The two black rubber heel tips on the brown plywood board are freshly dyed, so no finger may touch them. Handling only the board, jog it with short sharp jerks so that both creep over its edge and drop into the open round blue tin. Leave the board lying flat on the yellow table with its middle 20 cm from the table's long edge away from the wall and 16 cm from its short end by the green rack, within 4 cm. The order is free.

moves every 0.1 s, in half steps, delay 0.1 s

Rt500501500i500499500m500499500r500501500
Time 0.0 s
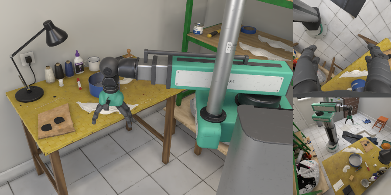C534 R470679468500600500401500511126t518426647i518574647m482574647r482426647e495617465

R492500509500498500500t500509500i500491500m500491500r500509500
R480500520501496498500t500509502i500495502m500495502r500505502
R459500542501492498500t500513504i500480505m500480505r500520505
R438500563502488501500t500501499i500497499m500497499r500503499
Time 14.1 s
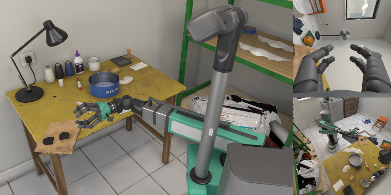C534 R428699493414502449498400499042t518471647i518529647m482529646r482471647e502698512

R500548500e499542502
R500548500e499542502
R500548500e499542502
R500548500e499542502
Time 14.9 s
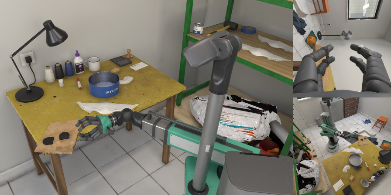C534 R428719493414502449498400499042t518471647i518529647m482529646r482471647e502718512

R500546500e499542502
R500548500e499542502
R500548500e499542502
R500548500e499542502
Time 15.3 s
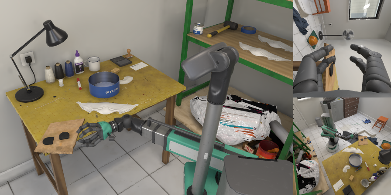C534 R428729493414502449498400499042t518471647i518529647m482529646r482471647e502728512

R500546500e499542502
R500544500e499542502
R500540500e499542502
R500530500e499536502
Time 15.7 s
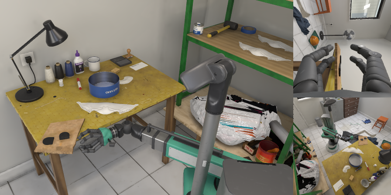C534 R428740493414501449499400500042t518471647i518529647m482529646r482471647e502740512

R500520500e499522502
hold
hold
R493498499t500502500i500498500m500499500r500502500
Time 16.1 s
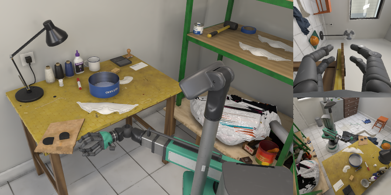C534 R428744493414500449500400500042t518471647i518529647m482529646r482471647e502743512

R484500500t500505500i500495500m500496500r500505500
R473500501t500505500
R463500500t500505500i500495500m500496500r500505500
R457500498t500505500i500495500m500496500r500505500
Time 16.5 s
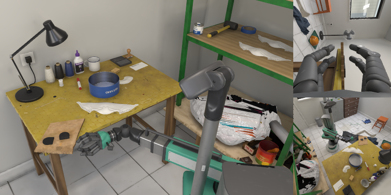C534 R423743493414500449500400500034t518475647i518525647m482526646r482475647e497743513

R456500496t500505500i500495500m500496500r500505500
R457500498t500505500i500495500m500496500r500505500
R460500500t500505500i500495500m500496500r500505500
R472500499t500505500i500495500m500496500r500505500
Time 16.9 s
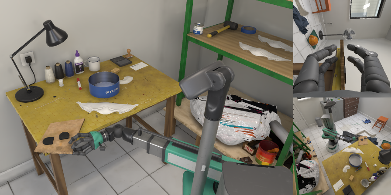C534 R414743493414500449500400500022t518481647i518519647m482521646r482481647e488743513

R483500499t500505500i500495500m500496500r500505500
R493500499t500505500i500495500m500496500r500505500
R497500500t500505500i500495500m500496500r500505500
Rt500505500i500495500m500496500r500505500
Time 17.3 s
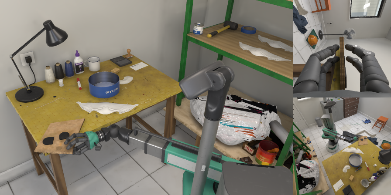C534 R410743493414500449500400500012t518487647i518515647m482518646r482486647e485743513

Rt500505500i500495500m500496500r500505500
Rt500500499i500499500m500496501r500505500
Rt500499499m500496500r500500499
Ri500500499m500495500r500500499
